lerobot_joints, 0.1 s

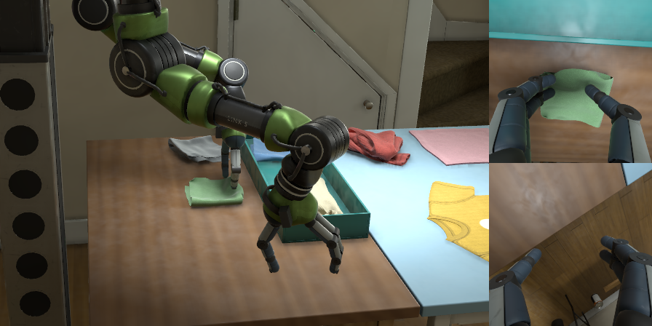R joints 43 1 84 -3 -112 -21, 363 -451 121, 27 1 -96, 88 -42 24, 90, tips 0 -54 146, 12 53 147, -12 52 147. L joints -14 -13 83 43 -67 86, 333 86 41, 0 0 -100, -3 -100 0, 44, tips 0 31 145, 12 -30 146, -12 -31 147. Torso joints 811. Base. Camera 34 -1543 788, 18 90 -39, 98 -18 4
{"right_j1.pos": 42.7, "right_j2.pos": 1.4, "right_j3.pos": 84.0, "right_j4.pos": -2.5, "right_j5.pos": -111.8, "right_j6.pos": -20.9, "right_grip.pos": 71, "right_thumb_x.pos": 0.0, "right_thumb_y.pos": -54.2, "right_thumb_z.pos": 145.7, "right_index_x.pos": 11.5, "right_index_y.pos": 53.1, "right_index_z.pos": 147.2, "right_middle_x.pos": -11.5, "right_middle_y.pos": 52.5, "right_middle_z.pos": 146.9, "left_j1.pos": -14.3, "left_j2.pos": -12.8, "left_j3.pos": 82.6, "left_j4.pos": 42.9, "left_j5.pos": -66.7, "left_j6.pos": 85.9, "left_grip.pos": 35, "left_thumb_x.pos": 0.0, "left_thumb_y.pos": 30.9, "left_thumb_z.pos": 145.5, "left_index_x.pos": 11.5, "left_index_y.pos": -30.0, "left_index_z.pos": 146.5, "left_middle_x.pos": -11.5, "left_middle_y.pos": -30.8, "left_middle_z.pos": 147.1, "t1.pos": 810.7, "forward.pos": 0.0, "left.pos": 0.0, "turn_left.pos": 0.0}

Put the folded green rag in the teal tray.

{"right_j1.pos": 42.6, "right_j2.pos": 1.4, "right_j3.pos": 83.9, "right_j4.pos": -2.5, "right_j5.pos": -111.8, "right_j6.pos": -20.9, "right_grip.pos": 72, "right_thumb_x.pos": 0.0, "right_thumb_y.pos": -53.6, "right_thumb_z.pos": 145.5, "right_index_x.pos": 11.5, "right_index_y.pos": 53.5, "right_index_z.pos": 147.2, "right_middle_x.pos": -11.5, "right_middle_y.pos": 52.2, "right_middle_z.pos": 146.7, "left_j1.pos": -14.5, "left_j2.pos": -12.9, "left_j3.pos": 83.0, "left_j4.pos": 42.7, "left_j5.pos": -66.9, "left_j6.pos": 86.4, "left_grip.pos": 35, "left_thumb_x.pos": 0.0, "left_thumb_y.pos": 31.1, "left_thumb_z.pos": 145.5, "left_index_x.pos": 11.5, "left_index_y.pos": -30.4, "left_index_z.pos": 146.7, "left_middle_x.pos": -11.5, "left_middle_y.pos": -29.8, "left_middle_z.pos": 147.0, "t1.pos": 810.7, "forward.pos": 0.2, "left.pos": 0.0, "turn_left.pos": 0.0}
